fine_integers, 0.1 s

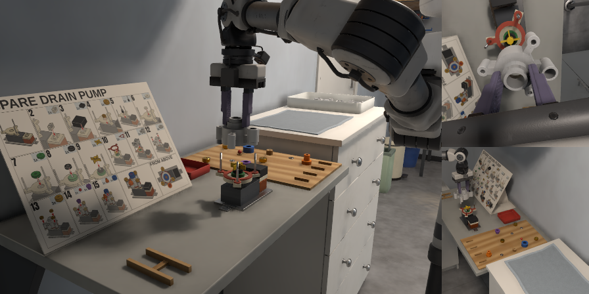R 614 42 202, 1 1 -100, -97 25 -1, 37. Base. Camera 419 858 363, 26 -93 -26, -96 -27 1
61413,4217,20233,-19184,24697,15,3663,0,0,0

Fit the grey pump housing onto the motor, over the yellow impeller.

61459,2033,18452,-21037,23190,-78,2782,-3,-2,0
